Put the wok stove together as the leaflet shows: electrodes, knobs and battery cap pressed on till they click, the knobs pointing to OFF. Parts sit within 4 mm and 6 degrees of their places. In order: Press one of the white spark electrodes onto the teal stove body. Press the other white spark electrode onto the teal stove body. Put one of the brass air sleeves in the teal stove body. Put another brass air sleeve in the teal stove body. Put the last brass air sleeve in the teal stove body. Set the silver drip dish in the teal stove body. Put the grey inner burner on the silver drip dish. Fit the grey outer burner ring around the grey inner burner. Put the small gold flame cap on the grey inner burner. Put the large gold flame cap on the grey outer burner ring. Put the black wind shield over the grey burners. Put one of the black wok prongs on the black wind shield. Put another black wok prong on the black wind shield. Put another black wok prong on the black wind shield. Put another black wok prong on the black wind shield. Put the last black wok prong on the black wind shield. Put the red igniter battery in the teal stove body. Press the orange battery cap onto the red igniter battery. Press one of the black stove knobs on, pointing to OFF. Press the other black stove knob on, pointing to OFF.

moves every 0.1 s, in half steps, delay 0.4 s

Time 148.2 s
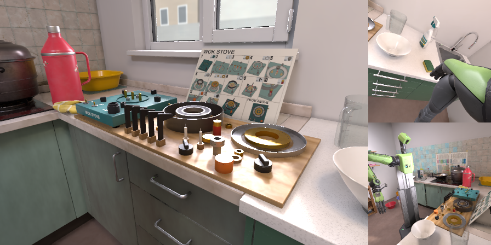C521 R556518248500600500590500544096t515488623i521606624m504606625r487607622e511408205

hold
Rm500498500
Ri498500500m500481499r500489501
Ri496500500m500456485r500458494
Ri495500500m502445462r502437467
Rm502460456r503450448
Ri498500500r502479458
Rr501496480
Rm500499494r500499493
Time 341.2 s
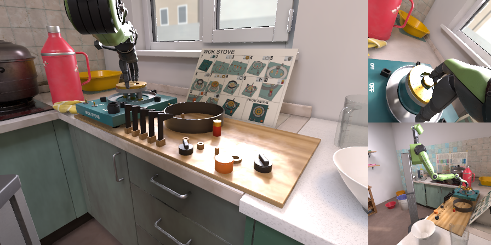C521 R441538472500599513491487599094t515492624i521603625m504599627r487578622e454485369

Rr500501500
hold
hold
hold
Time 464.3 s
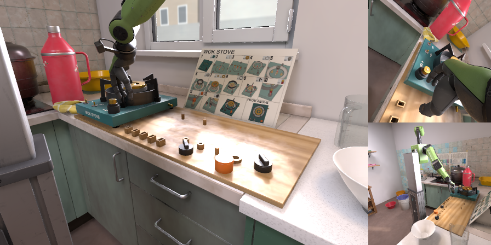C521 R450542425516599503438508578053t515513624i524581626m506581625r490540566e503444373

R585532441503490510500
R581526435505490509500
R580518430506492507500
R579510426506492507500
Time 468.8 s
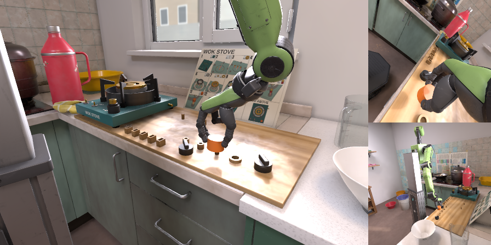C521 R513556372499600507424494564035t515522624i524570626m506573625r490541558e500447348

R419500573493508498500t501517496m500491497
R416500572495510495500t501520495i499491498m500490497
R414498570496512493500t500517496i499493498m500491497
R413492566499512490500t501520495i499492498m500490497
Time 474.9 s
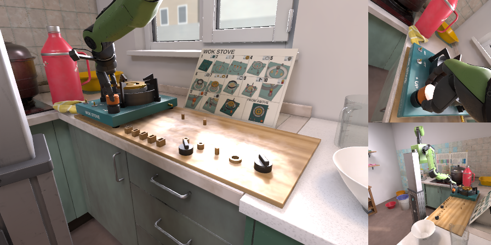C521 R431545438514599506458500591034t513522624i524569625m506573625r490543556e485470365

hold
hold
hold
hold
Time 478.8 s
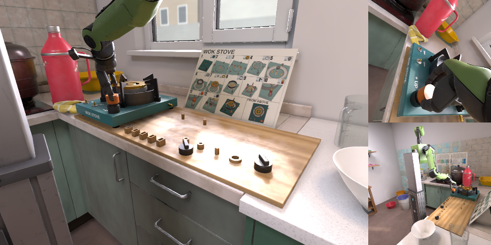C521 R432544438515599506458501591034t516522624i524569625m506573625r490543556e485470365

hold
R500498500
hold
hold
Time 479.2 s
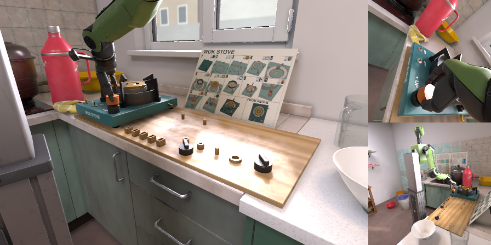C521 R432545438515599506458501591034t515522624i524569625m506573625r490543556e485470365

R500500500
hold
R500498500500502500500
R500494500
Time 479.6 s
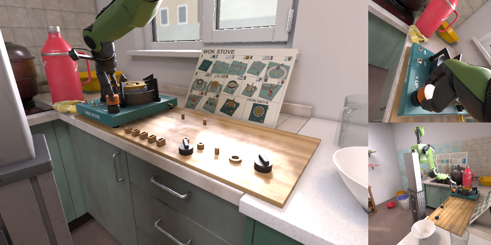C521 R432545438515599506458501591034t515522624i524569625m506573625r490543556e485470365

Rt500522494
hold
hold
hold
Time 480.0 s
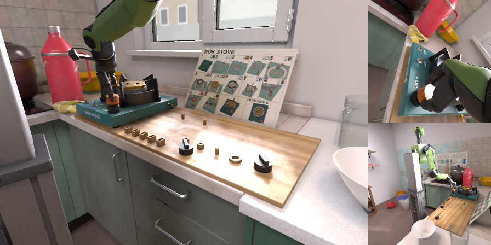C521 R432545438515599506459501591034t515522624i524569625m506573625r490543556e485470365

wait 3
R500502500499500498500
R498502501
R496502501499500496500
R496506501
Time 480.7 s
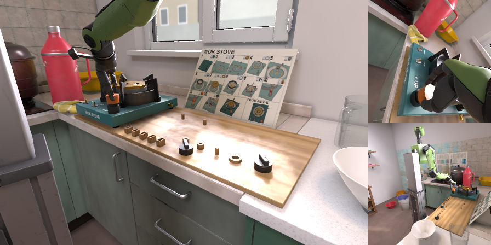C521 R432544438515599506459501591034t514522624i524569625m506573625r490543556e485469365

R498508501500498500500
R500510500
R502512499
R502498501t504521494m500486495
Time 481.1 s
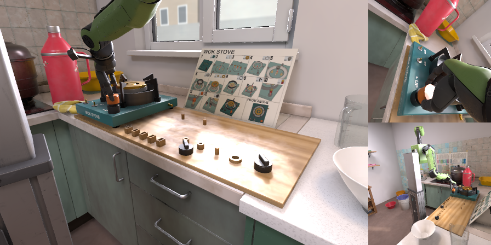C521 R431545438517598505459502591034t514522624i524569625m506573625r490543556e484470365

hold
hold
hold
hold
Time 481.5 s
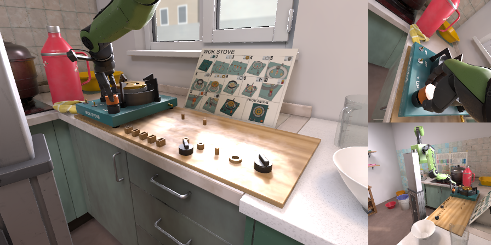C521 R431545438516599505458502591034t512523624i524569625m506574625r490543556e483471364

hold
R501502502
R501504502501498502500
R501504502
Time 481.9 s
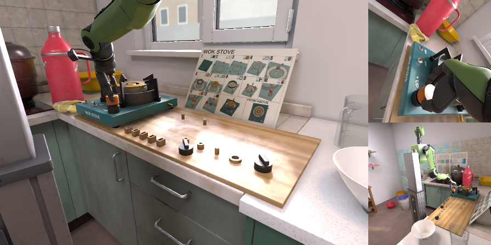C521 R431545438516598505458502591034t515522624i524569625m506573625r490543556e483471365

R502506501
R501508502
R501508502
R501506502
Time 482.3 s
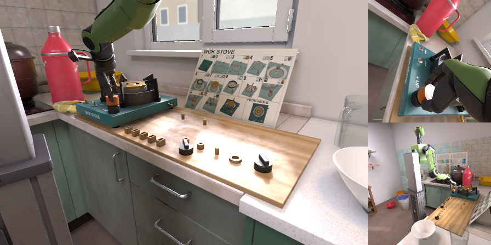C521 R431546438516599506458501591034t515522624i524569625m506573625r490543556e483471365

Rt501523495m500489497
hold
hold
hold
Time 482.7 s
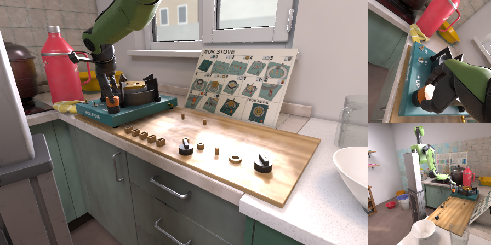C521 R431547438516599506457501590034t515521624i524569625m506572625r490543556e483471364

R502512499t501527492i499489497m500487495
R502516499500498500500t502534489i498486496m500484494
R504518499t503535488i498486496m500483494
R504522499
Rt504535487i498486496m500484495
hold
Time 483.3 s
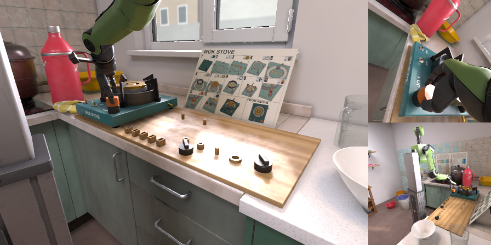C521 R431547438515599506457501590033t515521624i524568625m505571624r490543556e483471364

hold
R502510499t502519496i499493498m501492498
R500502500498500501500t500500501i500500501m500500501
R500502500t500499500i500501500m500501500
Rt500498500i500503500m500503500
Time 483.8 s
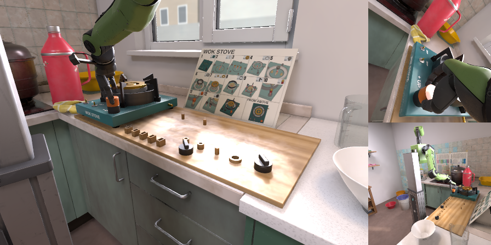C521 R431547438515599507456500590033t514522624i523567624m505571624r490543556e482472364

R499502498500500500500t500498500i500504500m500504500
R499498498t500495500i500508500m500506500r500499502
R500490500t501496500m501504500r500499505
R500482500i500506501r500499505
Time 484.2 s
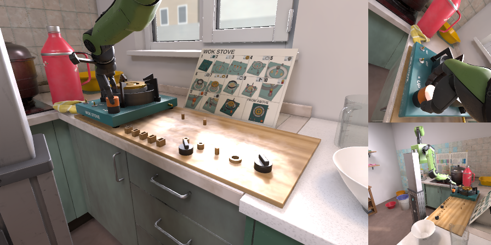C521 R431547438515599507456501590037t514519624i523569625m505573625r490543556e483471364

R505466495502498499500m501501501r500499506
R513454486502494499500i500502500r500499505
R530462458498486501500r500499504
R547478433491480505500
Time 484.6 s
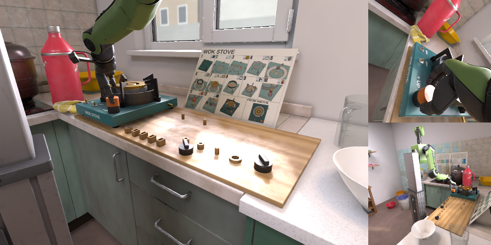C521 R431546438515599507456500590048t515515624i523577625m505578625r490542559e483471364

R557506422486478508500
R562530424484478511500
R568544433486480510500
R575548441490484509500
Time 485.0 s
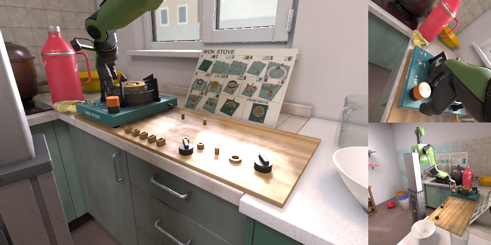C521 R436538431514599507450501586050t515514624i523579625m506579626r490541565e493461367

R578548445494486510500
R582544444497488511500
R583538439499488511500
R582530437501490510500
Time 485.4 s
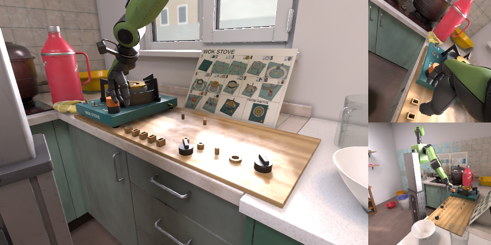C521 R449545416506600498436506577050t515514624i523579625m506579626r490540566e504444369

R577522441503492510500
R566516446504494507500
R547510462504496505500
R531504477503498503500
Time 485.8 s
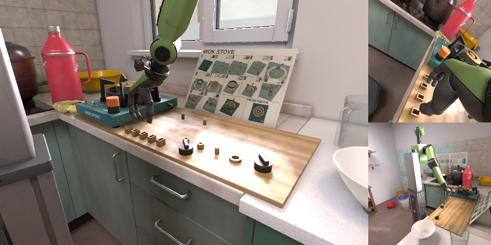C521 R467554403499600497429501571050t515514624i523579625m506579626r490540566e505442362

R514502490
hold
hold
hold
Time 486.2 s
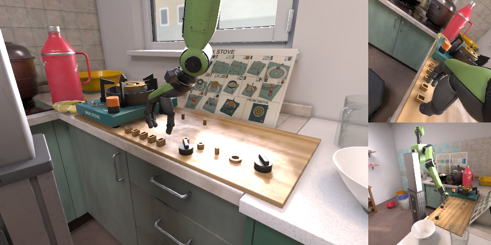C521 R480557393493600499426495568050t515514624i523579625m506579626r490540566e504443356

hold
R500498500
hold
hold
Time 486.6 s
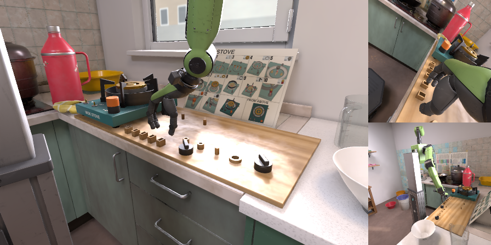C521 R481558392493600500426495567050t515514624i523579625m506579626r490540566e504443355

hold
B500500504
B500500516
B500500533
R496498501 B500500548
B500500559
B500500566
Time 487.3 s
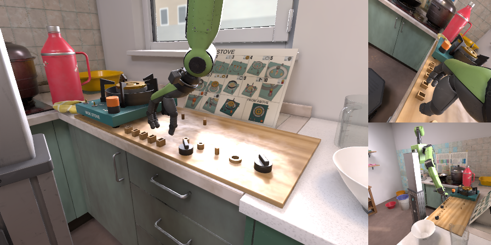C521 R481557392493600499426495567050t515514624i523579625m506579626r490540566e504443355

R498500501 B500500567
B500500563
B500500555
B500500544
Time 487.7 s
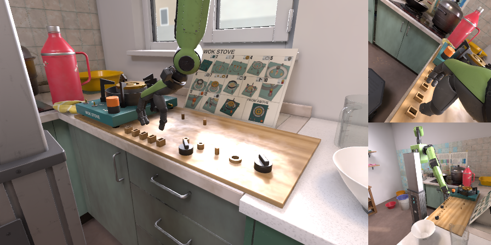C521 R471557402493600498418495557050t515514624i523579625m506579626r490540566e499443368

R502498499 B500500528
B500500511
R503500497
hold
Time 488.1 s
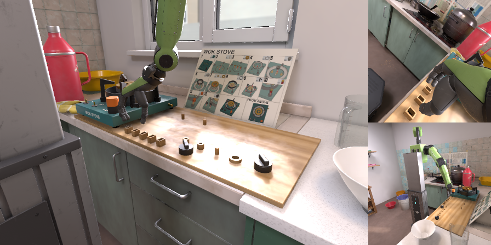C521 R454557414494600497409495540050t515514624i523579625m506579626r490540566e489443386

hold
hold
hold
R511502495
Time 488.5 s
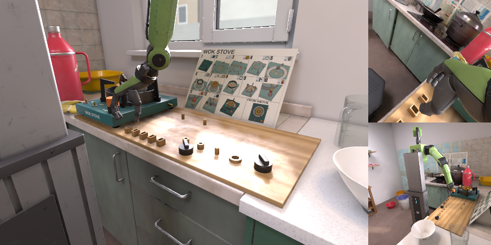C521 R450557416494600497406495535050t515514624i523579625m506579626r490540566e486443391

R528506488502500501500
R550510478504498501500
R570512468506498500500
R586508459508496498500
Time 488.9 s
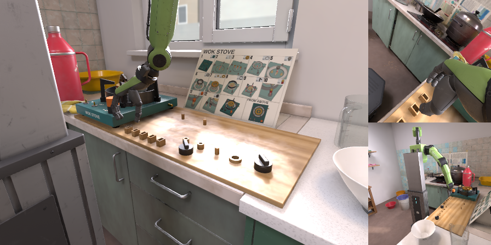C521 R450557416494600497407495535050t515514624i523579625m506579626r490540566e486443390

R593502455508496498500
R594496450507496496500
R591492447507496496500
R585492441507496494500
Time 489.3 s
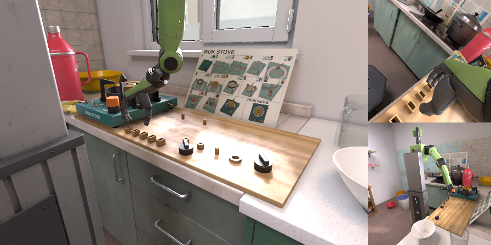C521 R458559413493600499406494535050t515514624i523579625m506579626r490540566e486445385

R577494433506498492500
R560498427506498490500
R543502425506498490500
R525506443504498493500
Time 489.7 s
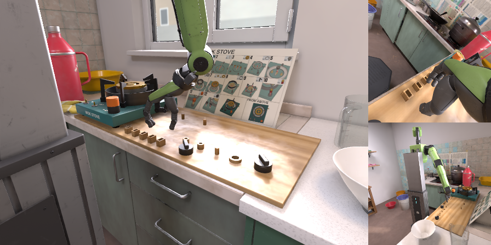C521 R481559401495600505405494531050t515514624i523579625m506579626r490540566e486447378

R509506464503498495500
R502504485
R501500496
hold
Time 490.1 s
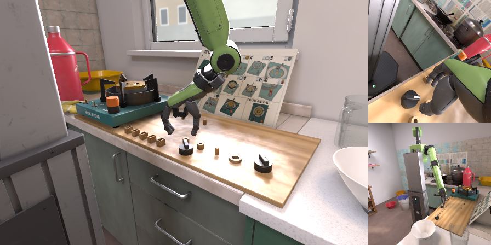C521 R494558388500600510404498529050t515514624i523579625m506579626r490540566e485449369

hold
R498504501500504500500
R499512502498506501500
R499522502500512500500
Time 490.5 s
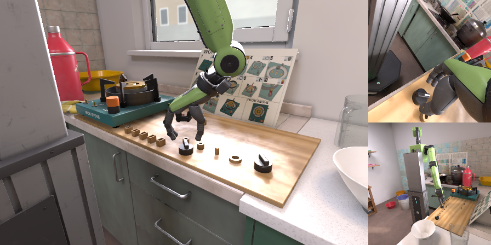C521 R497559381503599512404500528050t515514624i523579625m506579626r490540566e484450366

R501530502500514500500
R501530502500516500500
R500526500499516498500t500504500i500496500m500495500
R498520499499510498500t500505500i500495500
